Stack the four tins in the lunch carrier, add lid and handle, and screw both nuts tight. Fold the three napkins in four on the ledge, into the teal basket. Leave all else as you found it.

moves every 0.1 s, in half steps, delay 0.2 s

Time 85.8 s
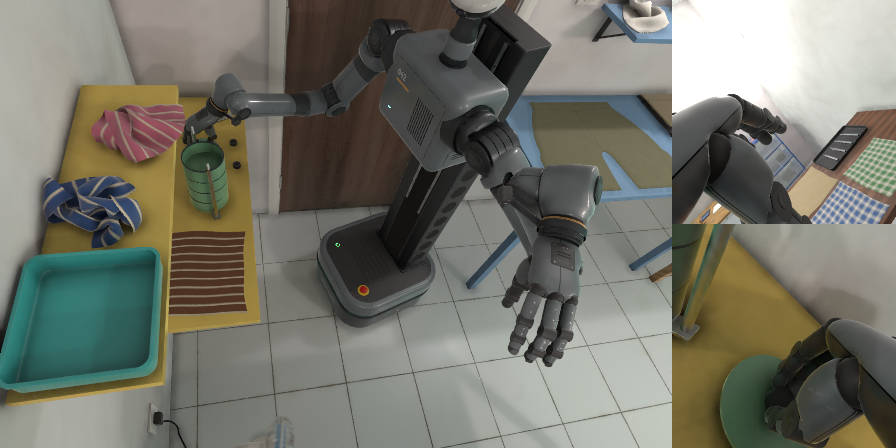C555 R426742486500600500406500466017t517531623i525564625m506565624r486559621e527715529 L584631308484587452527550582096t517513622i529394623m506393625r482393621e647675364

R500450500t503523492i499485495m500491497e498456500 L500452500e500452498
R500460500t504524491e500458500 L500458500e500458500
R500458500t504525490i499484494m500490496e500458500 L502458500e500460500
R500458500e500458500 L502460500e500460502
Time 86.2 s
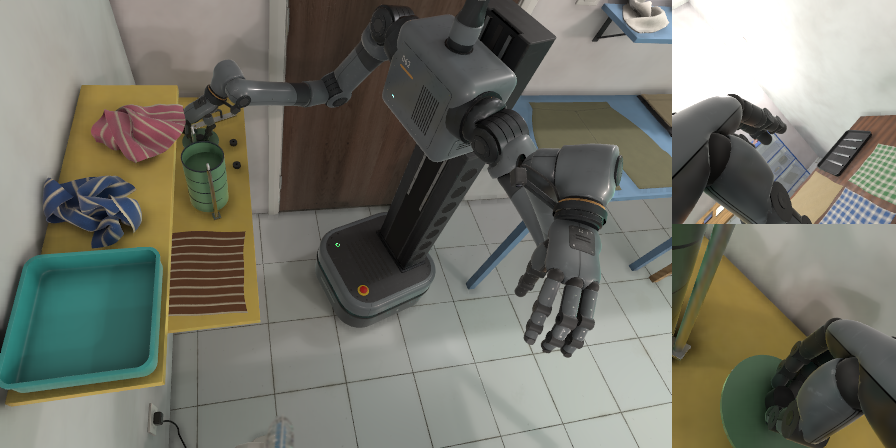C555 R426731486500600500406500466017t516531623i525564624m506565624r486559621e526706529 L584620308484587452527550582096t517513622i529394623m506393625r482393621e647665363

R500456500e500458500 L500458500e500458500
R500460500e500458500 L500460500e500460500
R500468500e504460500 L500468500e504466504
R502482500e504472500 L500482500e503480506
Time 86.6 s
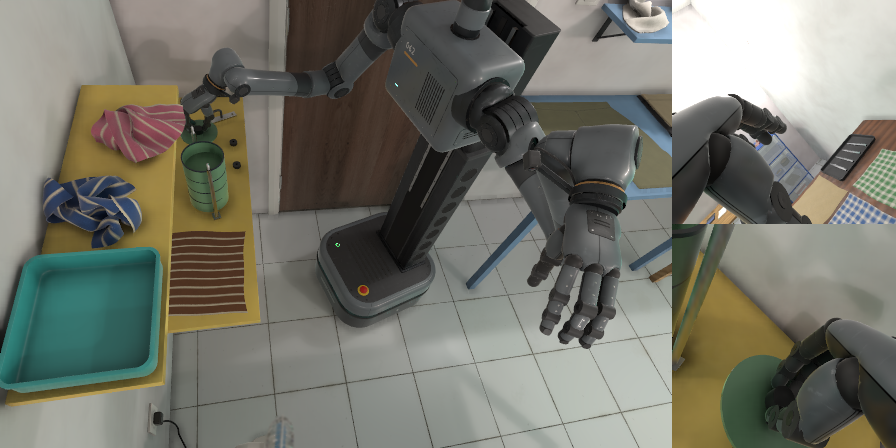C555 R426722486500600500406500466017t516531623i525564624m506565624r486559621e526696529 L584611308484587452527550582096t517513622i529394623m506393625r482393621e646656363

R502494500
hold
hold
hold
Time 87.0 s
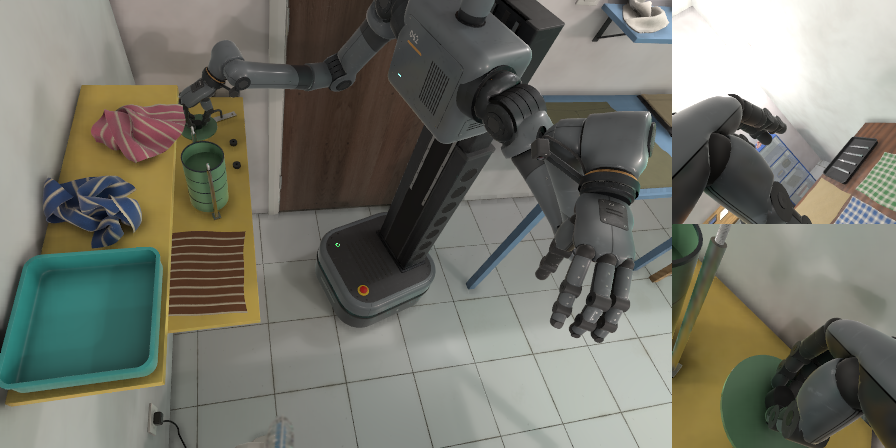C555 R426719486500600500406500466017t516531623i525564624m506565624r486559621e527693529 L584608308484587452527550582096t517513622i529394623m506393625r482393621e647654364

R502494500
R521478494
R540462486500498500500
R550456481500496500500 L502500500
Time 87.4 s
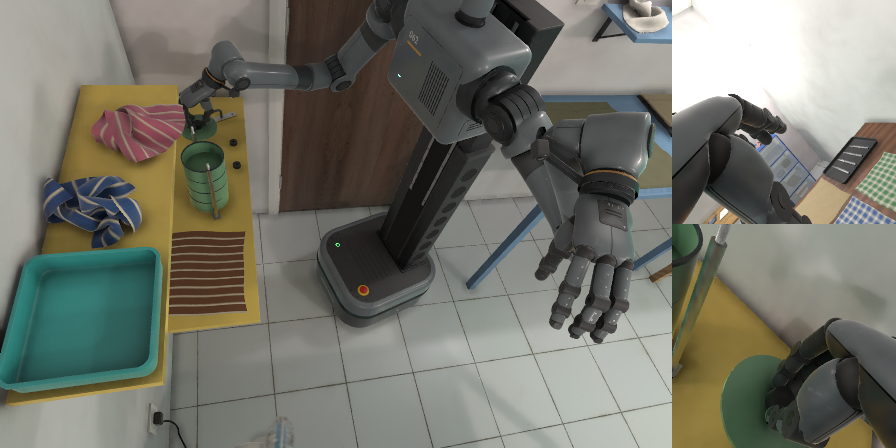C555 R426719486500600500406500466017t516531623i525564624m506565624r486559621e527693529 L584608308484587452527550582096t517513622i529394623m506393625r482393621e647654364

R550454481498496498500
R550454481498496498500
R546454480500496498500
R539462474500496498500
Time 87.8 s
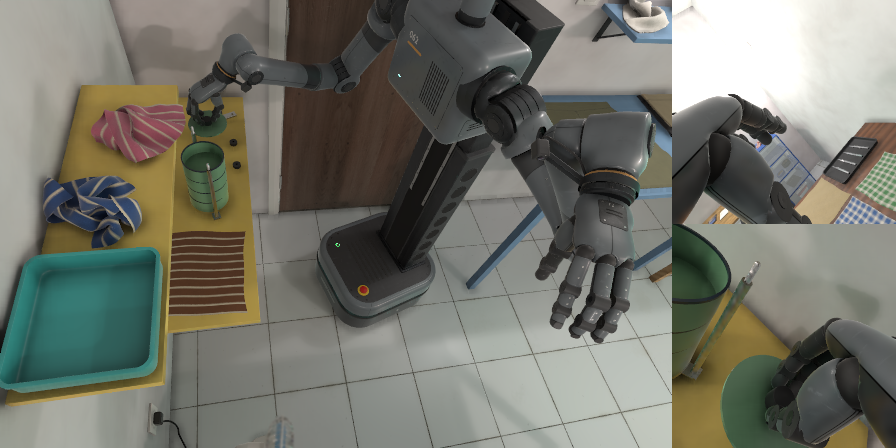C555 R437709482500600499407500464017t516531623i525564624m506565624r486559621e532695530 L584608308484587452527550582096t517513622i529394623m506393625r482393621e647654364

R532470465500496500500
R528474459500496500500
R526472458
R526472460500498498500
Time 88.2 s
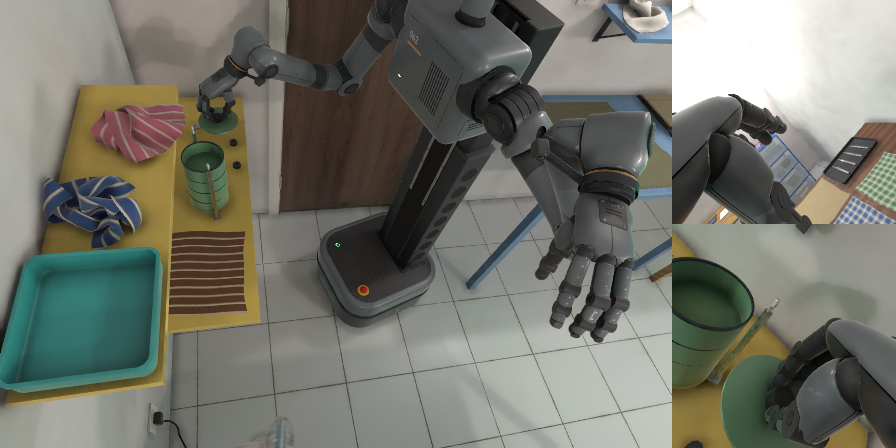C555 R445701476500600499408500461017t516531623i525564624m506565624r486559621e532695528 L584608308484587452527550582096t517513622i529394623m506393625r482393621e647654364

R524476460500496500500
R516484459500496500500
R506494458500496500500
R498500458500496498500
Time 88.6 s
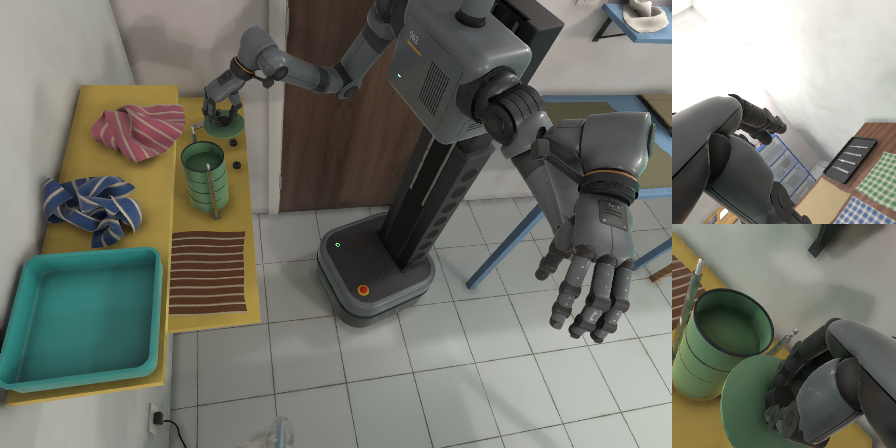C555 R450696467500600499409500459017t516531623i525564624m506565624r486559621e531695523 L584608308484587452527550582096t517513622i529394623m506393625r482393621e647654364

R496500457500496500500
R498498458500494500500
R498498458
R492500461
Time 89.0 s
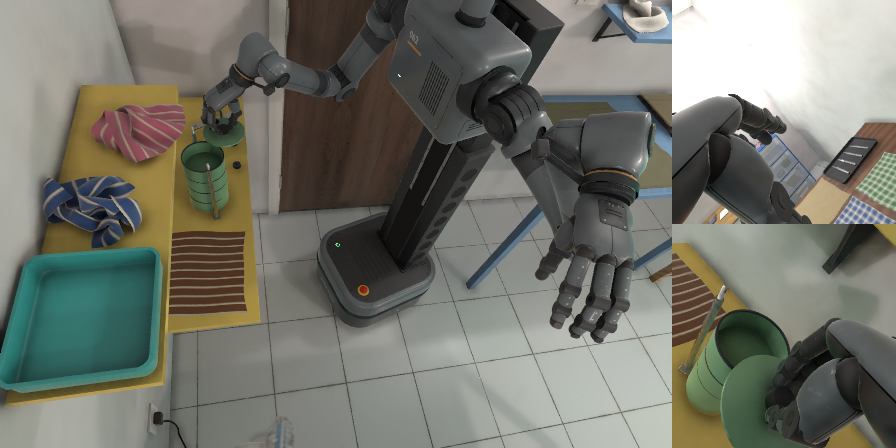C555 R450696458501600500410501457017t516531623i525564624m506565624r486559621e527694519 L584608308484587452527550582096t517513622i529394623m506393625r482393621e647654364

R483502464
R479502464
R477502464e473484489
R473502471e472484495
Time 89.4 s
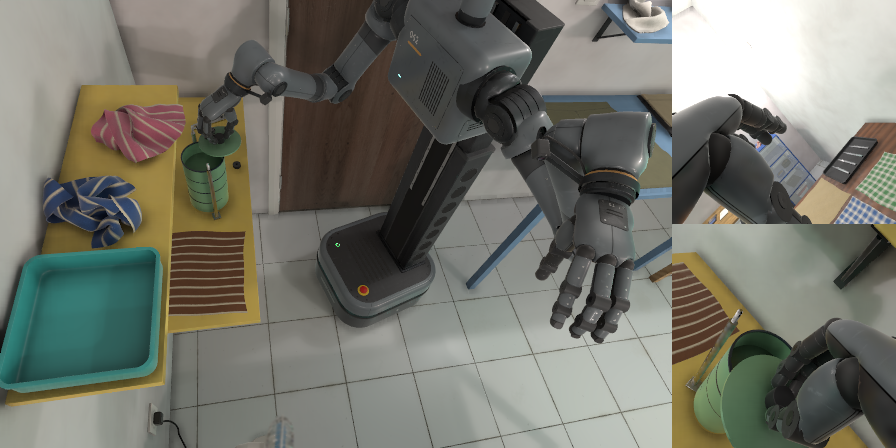C555 R448696450501600500410501456017t516531623i525564624m506565624r486559621e523692514 L584608308484587452527550582096t517513622i529394623m506393625r482393621e647654364

R470504483t505524491m500489495
R467506485
R467506485
R481502490
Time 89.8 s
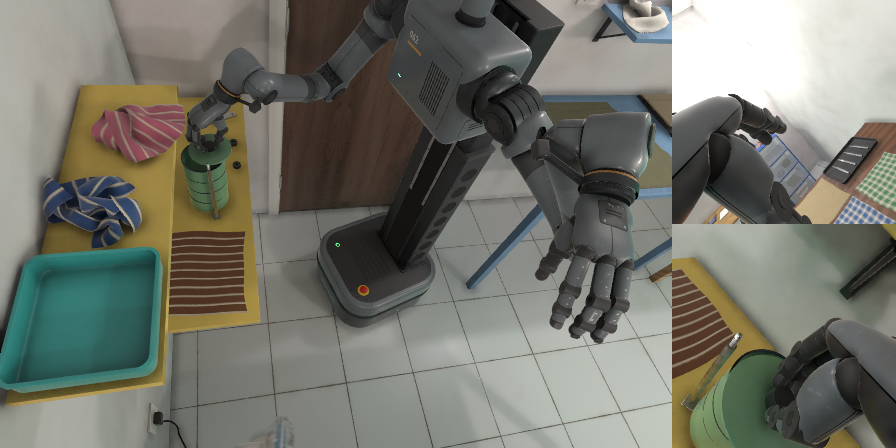C555 R442697444501600500410501455017t517531623i525564624m506565624r486559621e518689511 L584608308484587452527550582096t517513622i529394623m506393625r482393621e647654364

R494500497
hold
hold
hold
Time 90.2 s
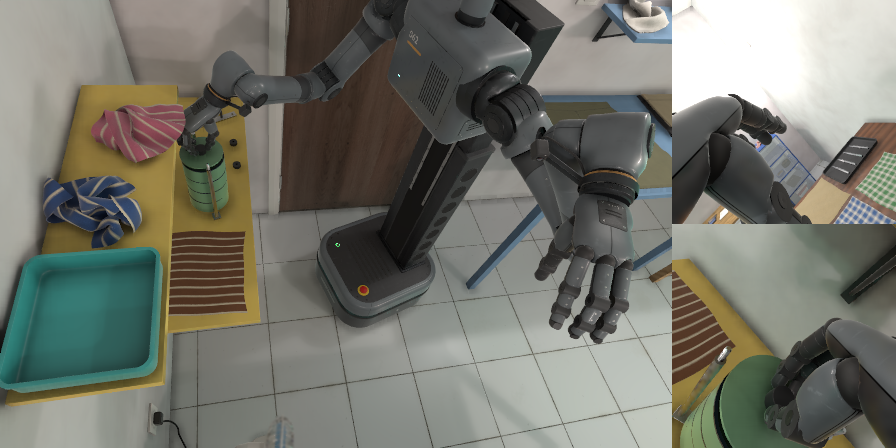C555 R438698442501600500411501455017t517531623i525564624m506565624r486559621e516688510 L584608308484587452527550582096t517513622i529394623m506393625r482393621e647654364

R500504500
R500508498
R502508500
R502506500
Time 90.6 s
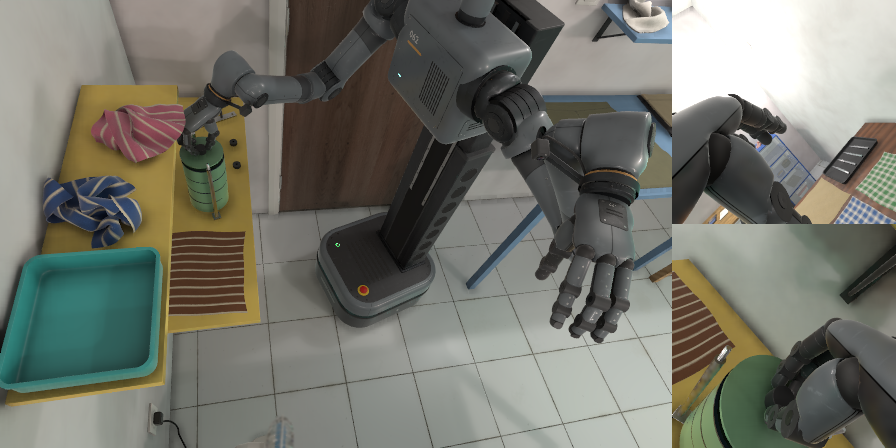C555 R438698442501600499410501455017t517531623i525564624m506565624r486559621e517688510 L584608308484587452527550582096t517513622i529394623m506393625r482393621e647654364

R500506500
R500506500
R500506500
R500506500t503524491m500490496
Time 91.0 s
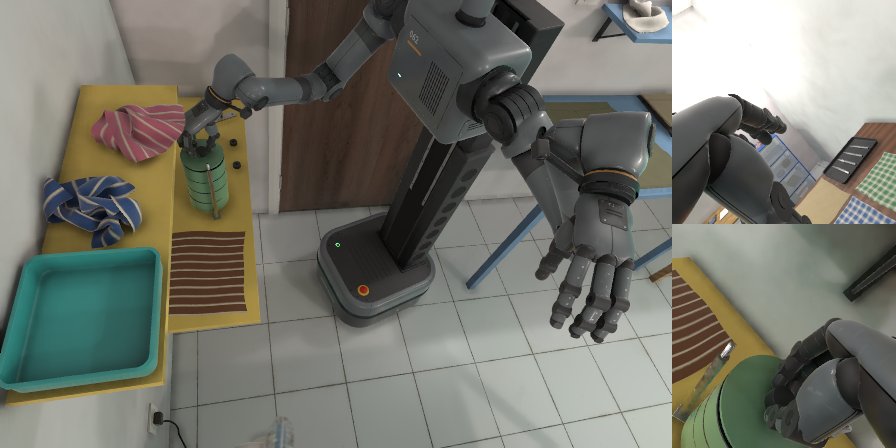C555 R439700442501600499411500455017t517531623i525564624m506565624r486559621e517688511 L584608308484587452527550582096t517513622i529394623m506393625r482393621e647654364

R502506500
R502508500
hold
hold
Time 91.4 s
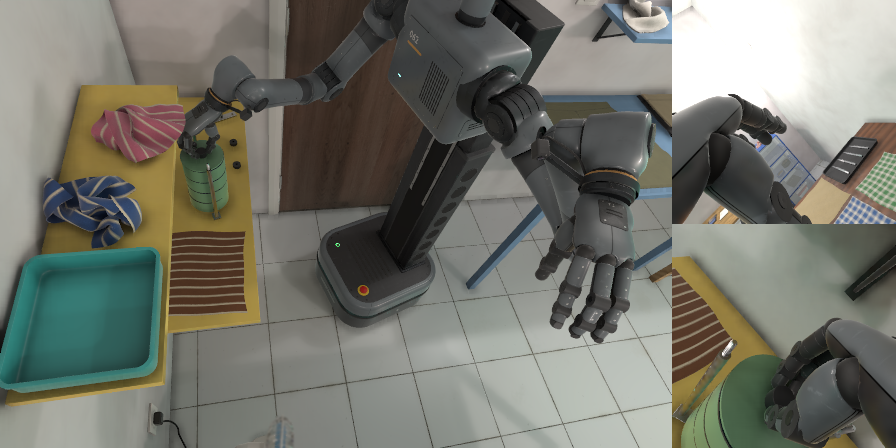C555 R439701442500600499410500455016t517531623i525564624m506565624r486559621e518689511 L584608308484587452527550582096t517513622i529394623m506393625r482393621e647654364

hold
R500504502t501513496i499492497m500495498
R500500502t500501500i500500501m500499500
Rt500499500i500501500m500501500r500501500
Rt500499500i500501500m500501500r500502500
Rt500499500i500502500m500502500r500503500
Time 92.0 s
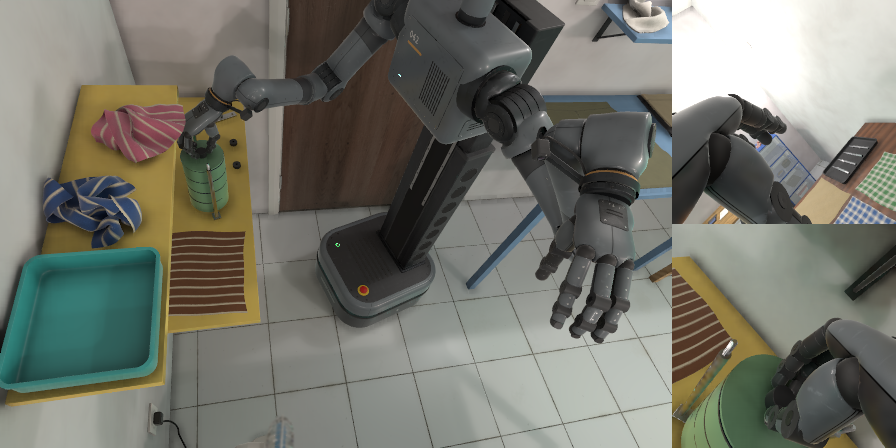C555 R439701442501600499410500455019t517530623i525565625m506565624r486559621e518689511 L584608308484587452527550582096t517513622i529394623m506393625r482393621e647654364

Rt500498500i500502500m500503500r500504500
R500500500t500490500i501509500m500509500r499509500
Rt500489500i501510500m500509500r499514500
Rt500492500i501507500m500506500r499510500
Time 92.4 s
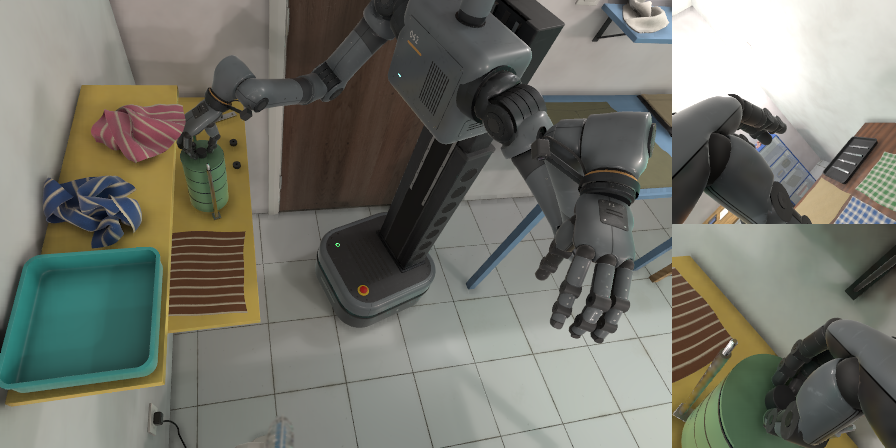C555 R439701442501600499411501455024t517527623i525567625m506568624r486563621e518689511 L584608308484587452527550582096t517513622i529394623m506393625r482393621e647654364

Ri500502500r499507500
R500498500
R502490500r500501500
R504480502
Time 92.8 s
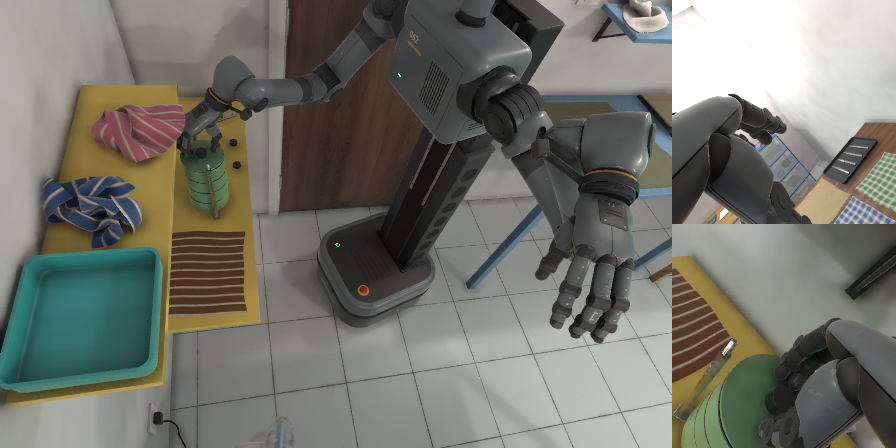C555 R439701442501600499410501455041t517518623i526576625m506576624r485576621e518688511 L584608308484587452527550582096t517513622i529394623m506393625r482393621e647654364

R504474502
R502474500
R500484500
hold
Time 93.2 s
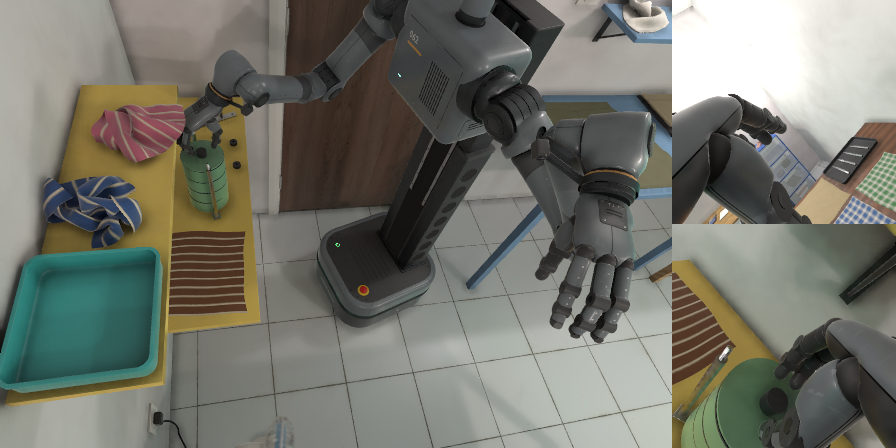C555 R439697442501600499411501455042t517518623i526576625m506576624r485576621e517688510 L584608308484587452527550582096t517513622i529394623m506393625r482393621e647654364

hold
hold
R522492516495502512500t500501500i500499500r500498500
R547486531492504523500t501508499i500495499m500498499
R561482538489506527500t500502500i500499500m500499500
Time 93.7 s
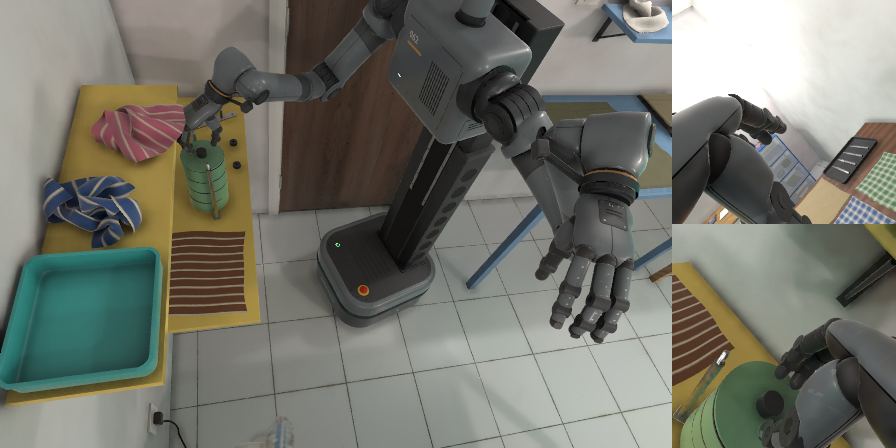C555 R439695442500600499410500456042t517518623i526576625m506576624r485576621e518689512 L584608308484587452527550582096t517513622i529394623m506393625r482393621e647654364

R557484538489508525500t500508499i500496499m500497500
R542496544492514519500t499498501i500501501m500499501
R525508551495520514500
R517514552497524512500t500496501i500502500
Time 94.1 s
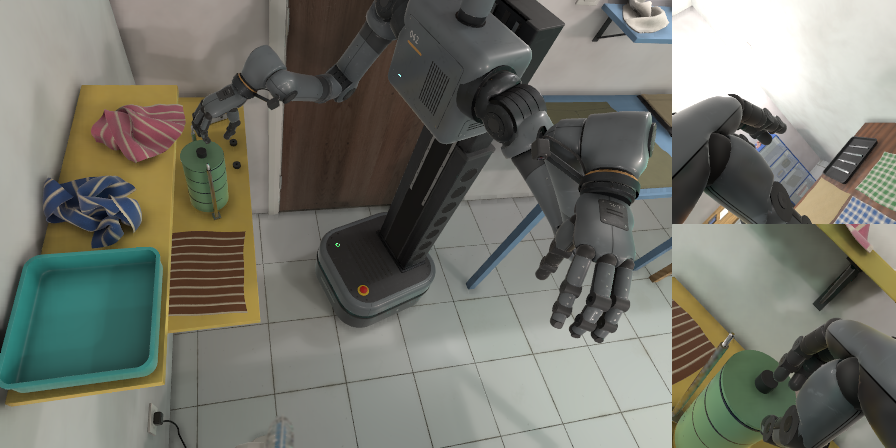C555 R450692450481598492410479461033t517524623i526572624m506574624r485574621e533696522 L585608308484587452527550582096t517513622i529394623m506393625r482393621e647654364

R517514554497524512500
R519514554497524512500
R517514554497526512500
R505520551499528510500
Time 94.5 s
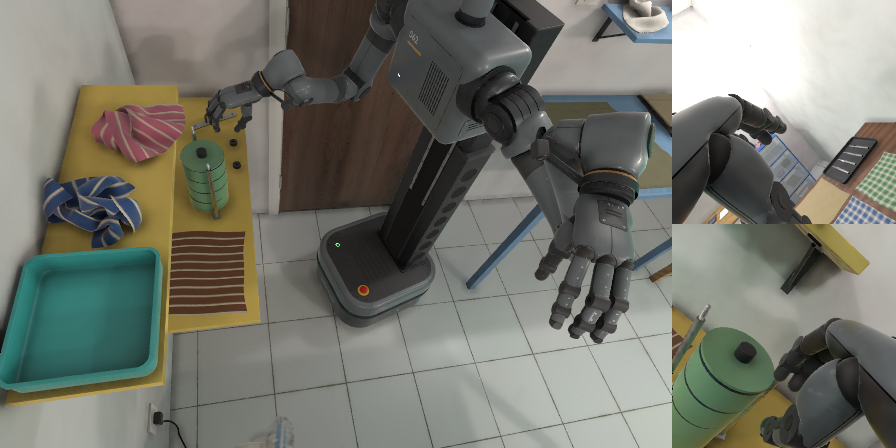C555 R454694462470595493407469478037t517520624i526574624m506574625r485574621e546699529 L584608308484587453527550582096t517513622i529394623m506393625r482393621e647654364

R491528545501528508500e529502513
R486534543503528508500
R485534545503530510500
R487530545501530510500
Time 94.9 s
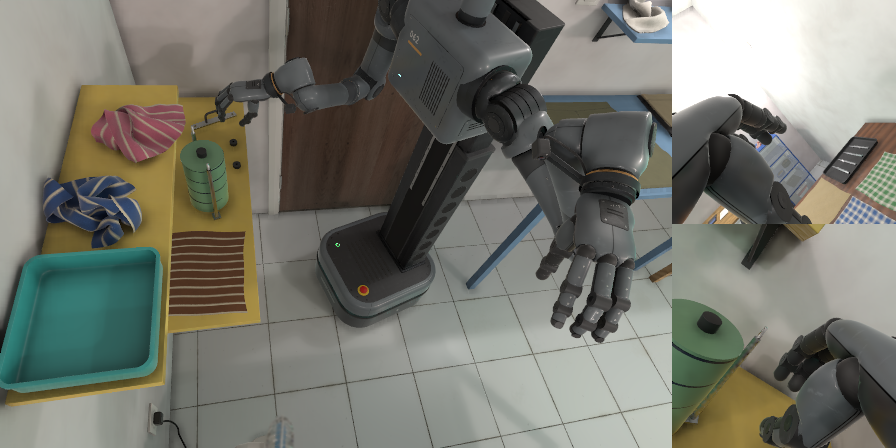C555 R454698472463593498407463495037t517520624i526574624m506574625r485574621e552699532 L584608308484587452527550582096t517513622i529394623m506393625r482393621e647654364

R487530545501530508500e507498509
R487530545501530508500e497498512
R485532545501530510500e493498513
R485532545501530510500e495500506
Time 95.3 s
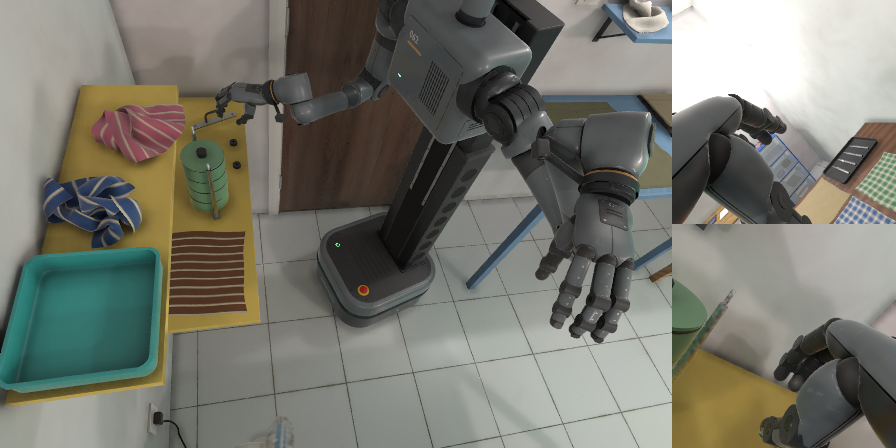C555 R451704482457590508411457515037t517520624i526574624m506574625r485574621e556699532 L584608308484587452527550582096t517513622i529394623m506393625r482393621e647654364

R484530545503528508500e496500496
R482530540503526506500e493500489
R479530534503524506500e487500489
R477530534503522506500
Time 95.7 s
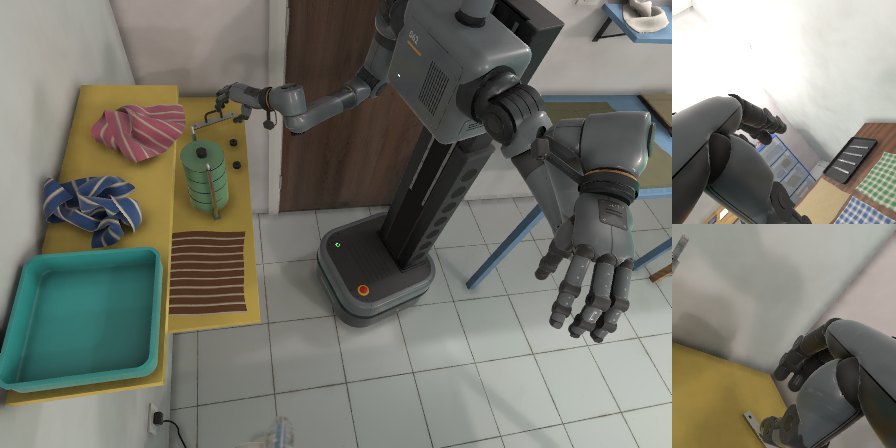C555 R447712493454587520421450535037t517520624i526574624m506574625r485574621e554699533 L584608308484587452527550582096t517513622i529394623m506393625r482393621e647654364

R477532534506520505500
R477530534506520505500
R477528534504520504500
R477528532504520504500
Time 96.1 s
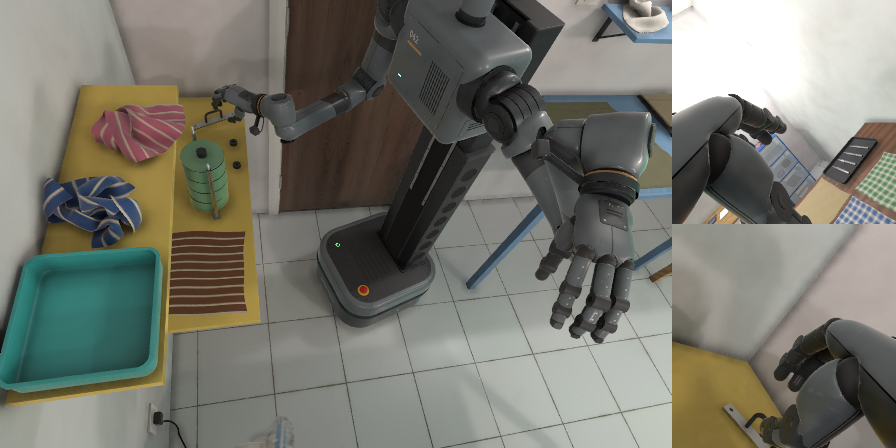C555 R442718501454584530430445545037t517520624i526574624m506574625r485574621e551699530 L584608308484587452527550582096t517513622i529394623m506393625r482393621e647654364

R477530534504520504500
R477530534504520504500
R477530534506520505500
R477528532505520507500
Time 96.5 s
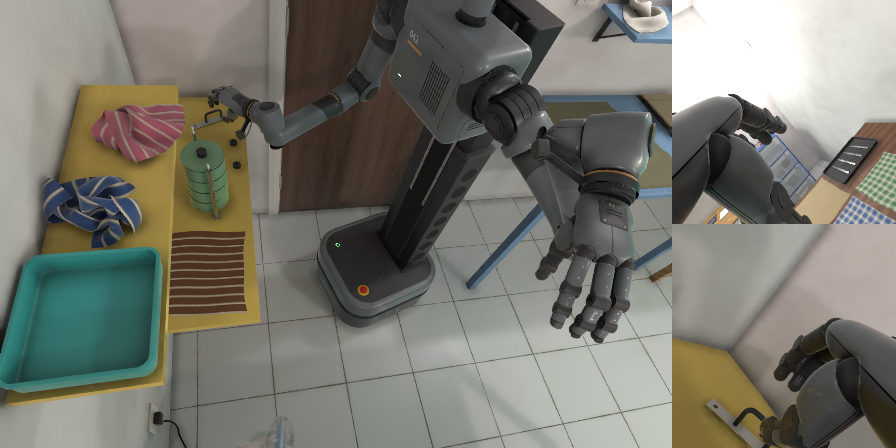C555 R437725508457581539439442554037t517520624i526574624m506574625r485574621e545699527 L584608308484587452527550582096t517513622i529394623m506393625r482393621e647654364

R477530534503522506500
R475530534504522504500
R477528532504518504500
R486516521502510502500
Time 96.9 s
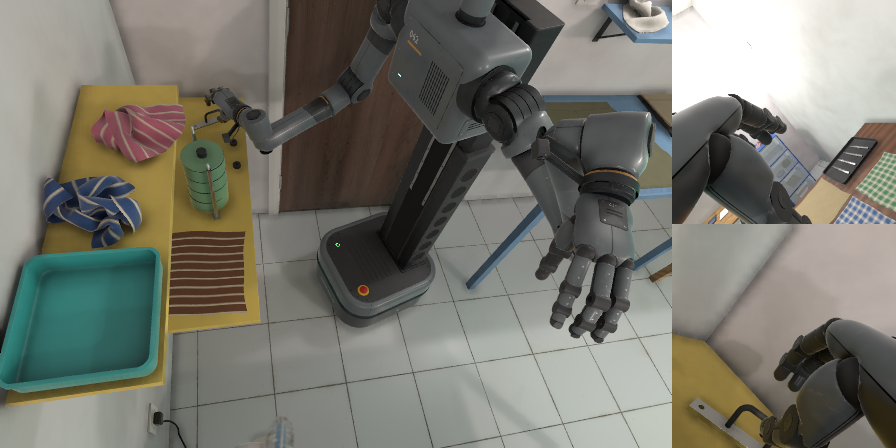C555 R432731515460578549451437561037t517520624i526574624m506574625r485574621e538697523 L584608308484587452527550582096t517513622i529394623m506393625r482393621e647654364

hold
hold
R502500500500500500500
R500502500t500503500i500498501m500497500r500497500
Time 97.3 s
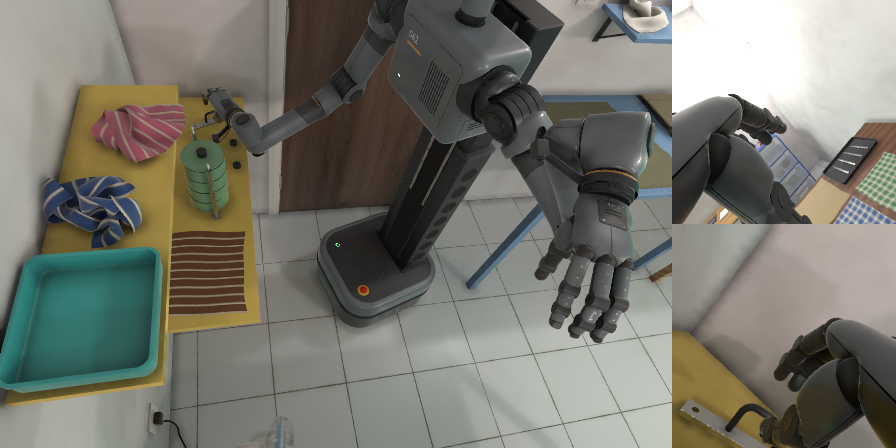C555 R429734519463577552456436563037t517520624i526574624m506574625r485574621e535697521 L584608308484587452527550582096t517513622i529394623m506393625r482393621e647654364

R498508504t500505500i500496501m500495500r500495500
R495516508i500495500m500495500r500495500
R495520512t500504499i500497499m500498499
R495518512t501511498i500494499m500497499
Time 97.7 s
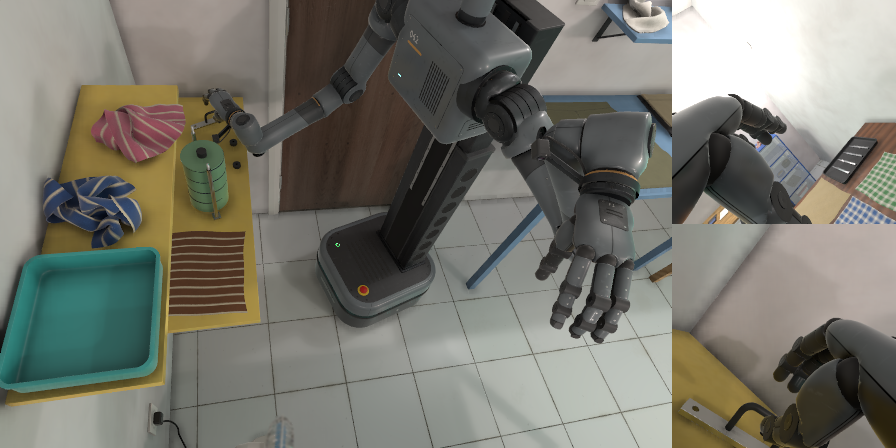C555 R429735519463577552456436563031t517524624i526571625m506570625r485571621e534696521 L584608308484587452527550582096t517513622i529394623m506393625r482393621e647654364

R495518512t500502500i500498500m500499500
R493516511t500505499i500496499m500498500
R493516511t499495501i500502500m500500501
R493514511
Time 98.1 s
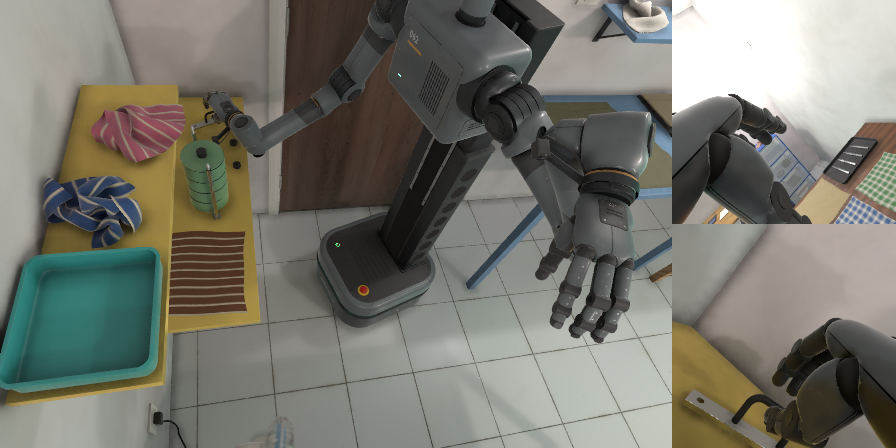C555 R428740522463577552456436563021t517530623i525567624m506568624r485569621e533696522 L584608308484587452527550582096t517513622i529394623m506393625r482393621e647654364

Ri500502501m500501500
hold
R500500500
hold
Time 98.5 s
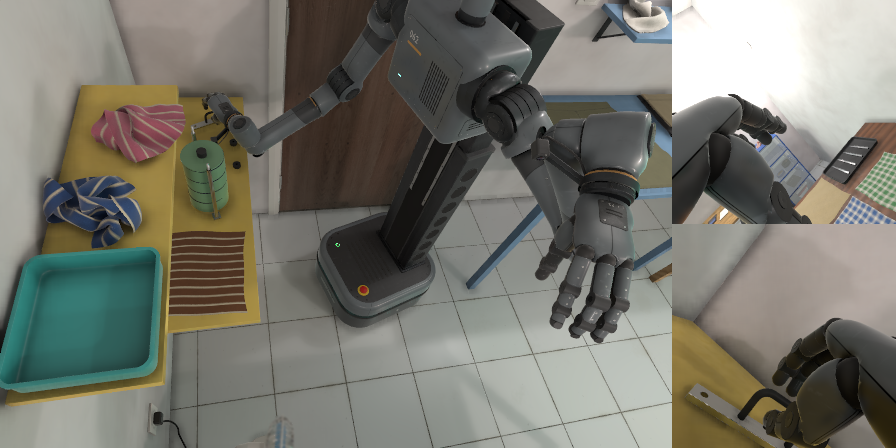C555 R427742524463577552456436563025t516526624i525568625m506568625r485569621e532696522 L584608308484587452527550582096t517513622i529394623m506393625r482393621e647654364

Rt500503500i500497500m500497500r500497500
Rt500505500i499495500m500495500r500495500
Rt500505500i499494500r500495500
Rt500505500i499494500m500495500r500495500
Rt500504500i499494500m500495500r500495500
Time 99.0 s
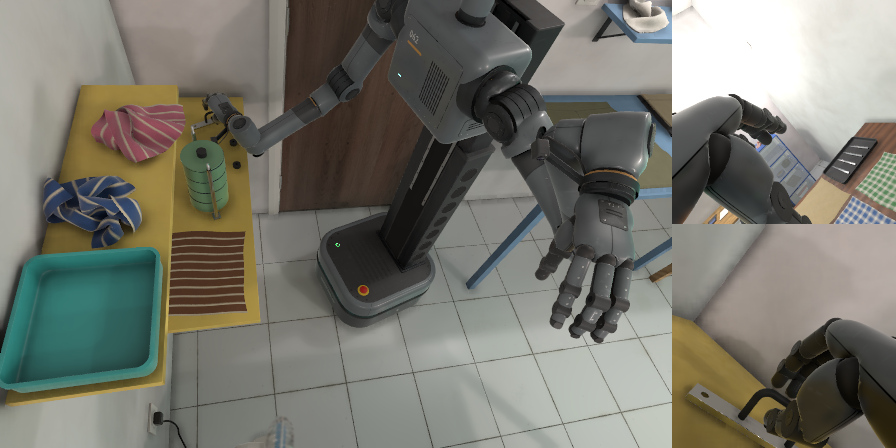C555 R427742524463577552456436563017t516530624i525563625m506564624r486564621e532696522 L584608308484587452527550582096t517513622i529394623m506393625r482393621e647654364

Rt500504500i499494500m500495500r500495500
Rt500504500i499494500m500495500r500495500
Rt500504500i500497500m500495500r500495500
Ri500499499m500495500r500495500
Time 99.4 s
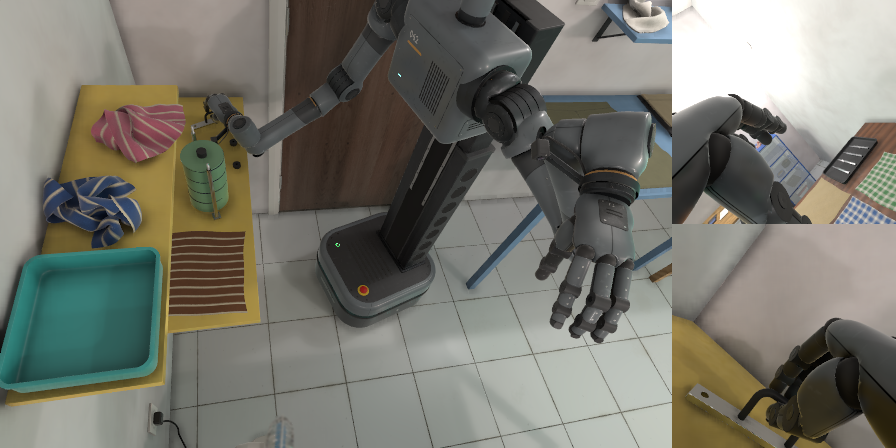C555 R427742524463577552456436563006t516535624i524557625m506558625r486558621e532696522 L584608308484587452527550582096t517513622i529394623m506393625r482393621e647654364

Rt501506498i499494498m500499499r500495499
Rt502517493i499488495m500496497r500497499
Rt504527488i499483493m500494496r500495498
R500502500500502500500t504529486i499482492m500493496
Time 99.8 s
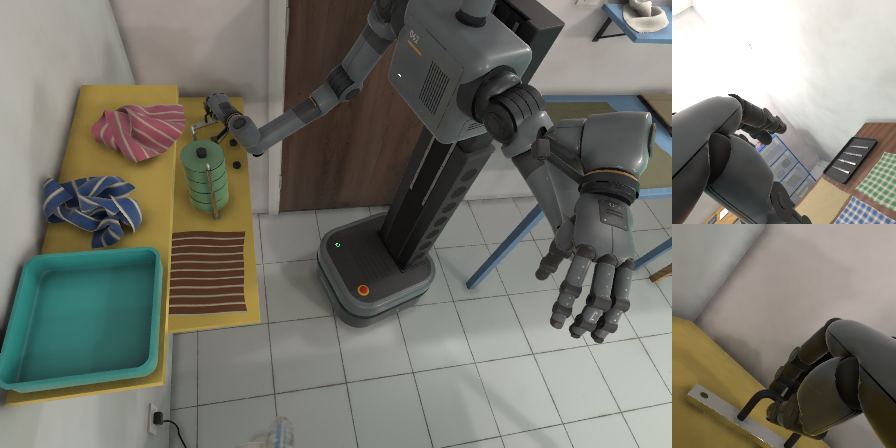C555 R427742524463577552456436563003t517536624i524555625m506556624r487555621e532696522 L584608308484587452527550582096t517513622i529394623m506393625r482393621e647654364

Rt504528487
Rm500493497
Rt504527488
Rr500495498
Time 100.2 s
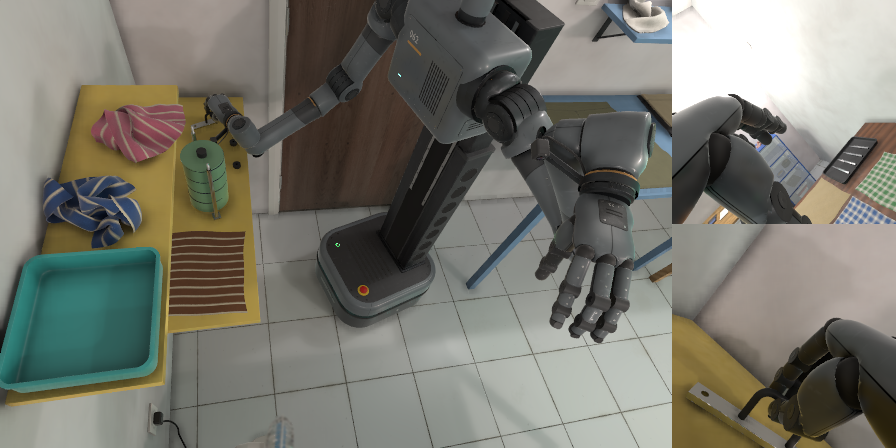C555 R427742524463577553456436563002t516537623i524555625m506556624r487555621e532696521 L584608308484587452527550582096t517513622i529394623m506393625r482393621e647654364

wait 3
R500488500
R502476498
R505466494
R507462489
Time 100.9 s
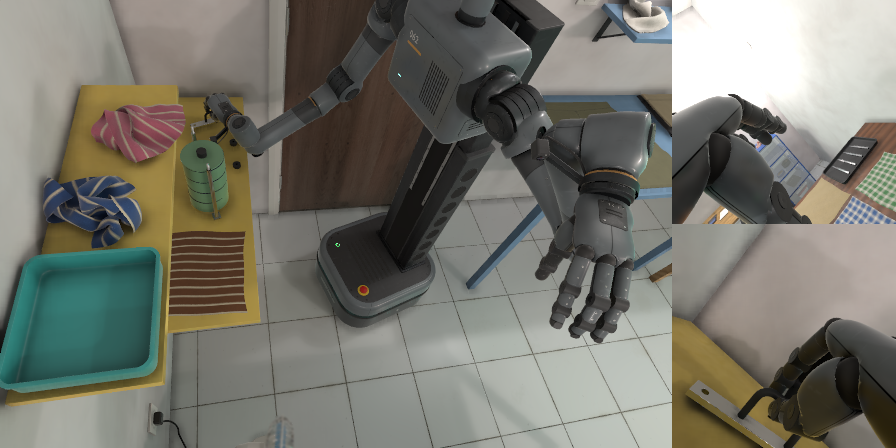C555 R427739524463577552456436563002t516537623i524555625m506556624r487555621e533696522 L584608308484587452527550582096t517513622i529394623m506393625r482393621e647654364

R508460485
R509464487
R505478492
R502492498
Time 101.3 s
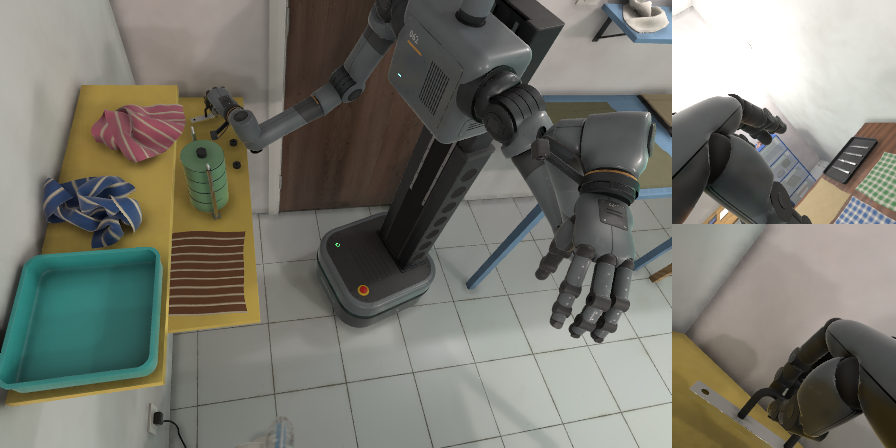C555 R429731521463577552456436563002t516537623i524555625m506556624r487555621e535697522 L584608308484587452527550582096t517513622i529394623m506393625r482393621e647654364

hold
hold
R508484481502488500500
R516468461500476498500
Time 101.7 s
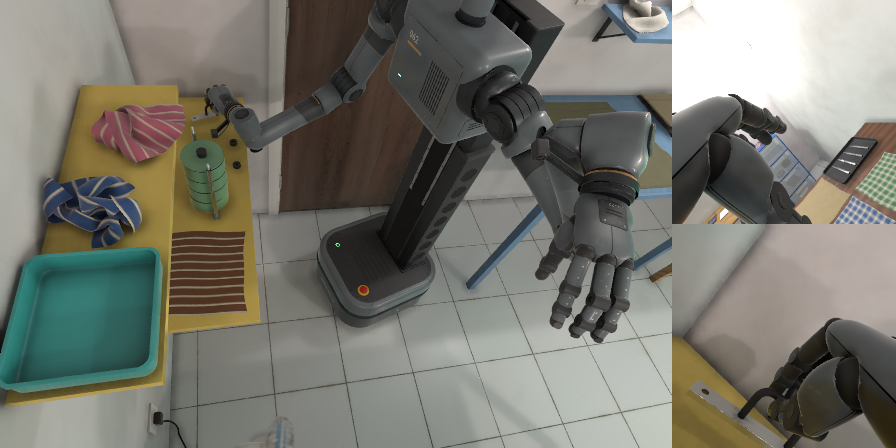C555 R429731521463577552456436563002t516537623i524555625m506556624r487555621e535697522 L584608308484587452527550582096t517513622i529394623m506393625r482393621e647654364

R520460456500472498500
R518460458500472500500
R516462457500472500500e525504529
R516464455500472498500e521502528
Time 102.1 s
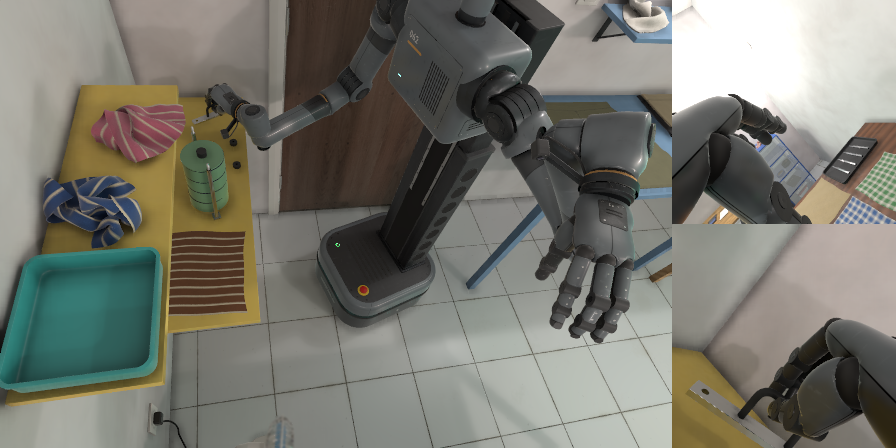C555 R432723512454577545445436553002t516537623i524555625m506556624r487555621e542698527 L584608308484587452527550582096t517513622i529394623m506393625r482393621e647654364

R518462456500472498500
R518462458500474500500
R518462458500474500500
R518462458500472498500
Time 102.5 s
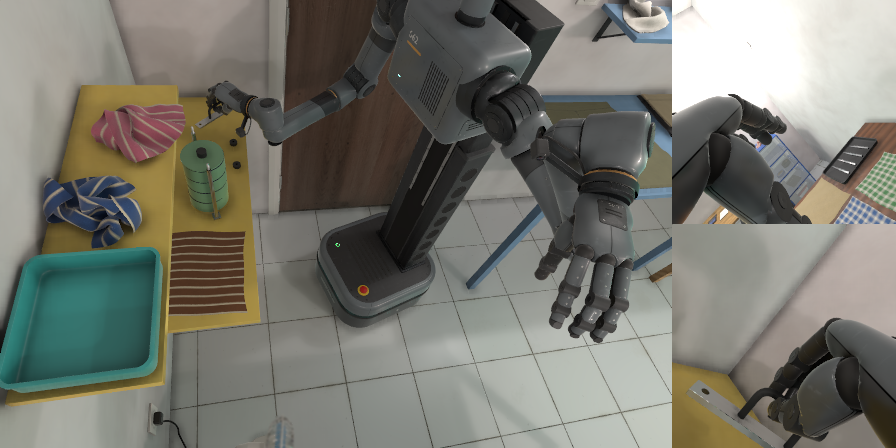C555 R436715502447577535434437541002t516537623i524555625m506556624r487555621e546698532 L584608308484587452527550582096t517513622i529394623m506393625r482393621e647654364

R520460458500470498500
R522462458500470500500
R526460456500470500500m500494497r500495497
R526460458500470500500
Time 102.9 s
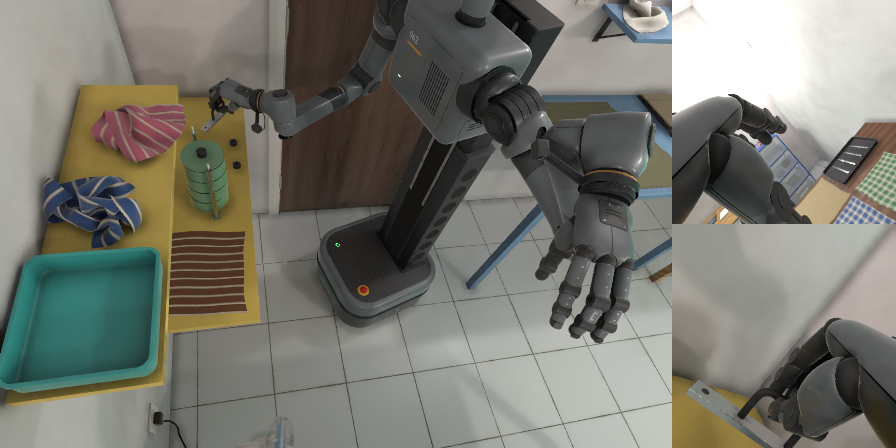C555 R440707492442578523426437525002t516537623i524555625m506556624r487555621e550698537 L584608308484587452527550582096t517513622i529394623m506393625r482393621e647654364

R526462458500470500500e505492529
R524462458500468500500
R524460456498468500500r500497499
R524460458498470500500
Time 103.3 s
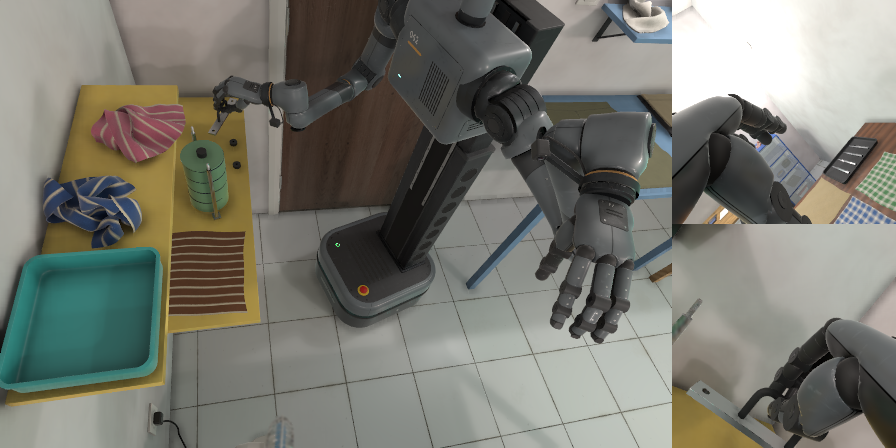C555 R445699484438578511423437510002t517537623i524555625m506555624r487554620e552697541 L584608308484587452527550582096t517513622i529394623m506393625r482393621e647654364

R524460458500470500500
R524462456500470500500
R517466451500470500500e478490516
R509472447500474500500e469492509
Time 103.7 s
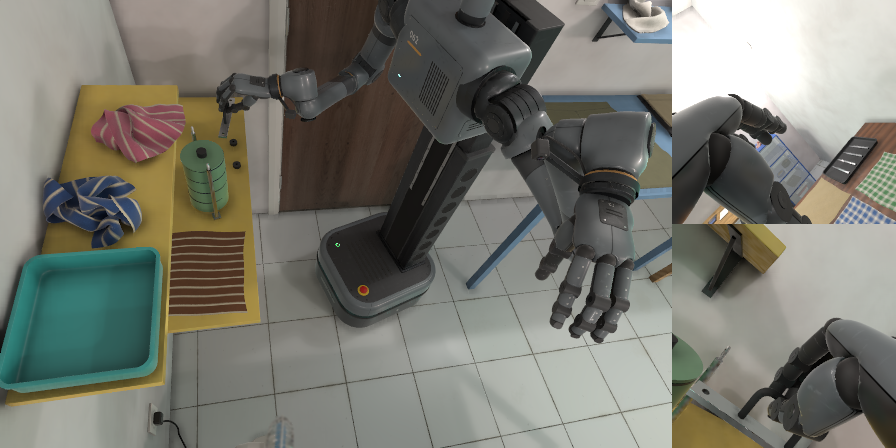C555 R451690473438578494422438491002t517537623i524555625m506555624r487555621e551695546 L584608308484587452527550582096t517513622i529394623m506393625r482393621e647654364

R506476444500474500500e466494501
R506478444500476500500e466496499
R505478446500476500500
R505478448500476500500
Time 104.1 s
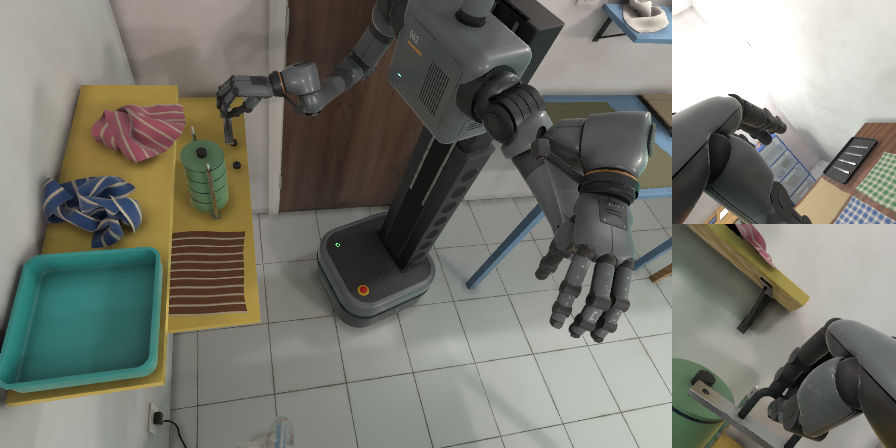C555 R453684461440578483426438476002t517537623i524555625m506555624r487555621e543693547 L584608308484587452527550582096t517513622i529394623m506393625r482393621e647654364

R496484457498482500500
R485494468498488500500
R479500472500490500500
R477502474500492500500
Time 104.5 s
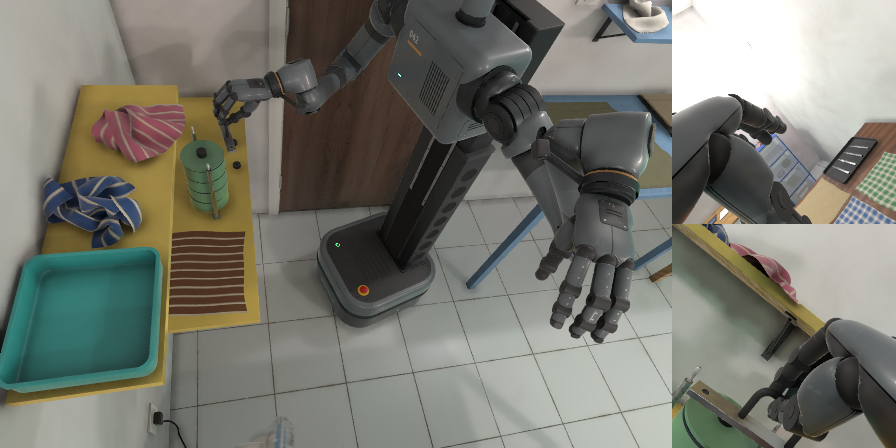C555 R452681451443578474430437466002t517537623i524555625m506555624r487555621e536692544 L584608308484587452527550582096t517513622i529394623m506393625r482393621e647654364

R478500474500494500500
R478498476500494500500
R478500480
R477500486500498502500
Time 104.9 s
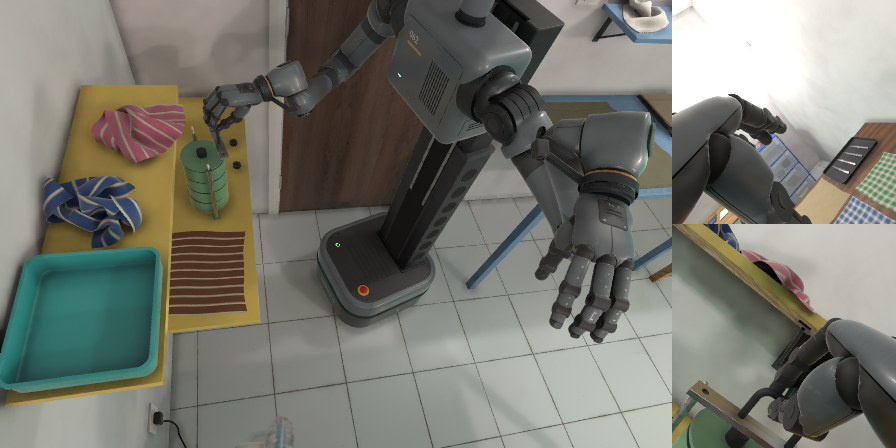C555 R447682445445578472431438462002t517537623i524555625m506555624r487555621e531691541 L584608308484587452527550582096t517513622i529394623m506393625r482393621e647654364

R477500488
R477500490e479494492
R477500490
R477500492
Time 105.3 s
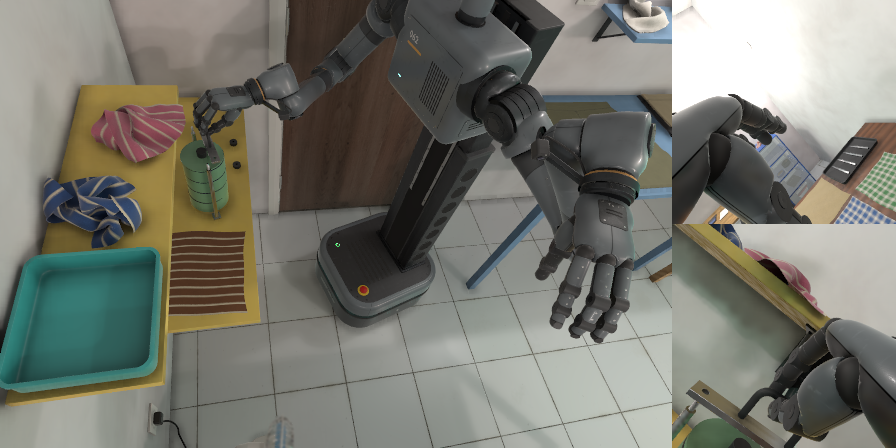C555 R443682442444578471432437462002t517537623i524555625m506555624r487555621e528691539 L584608308484587452527550582096t517513622i529394623m506393625r482393621e647654364

R486498495
R496498498
hold
hold
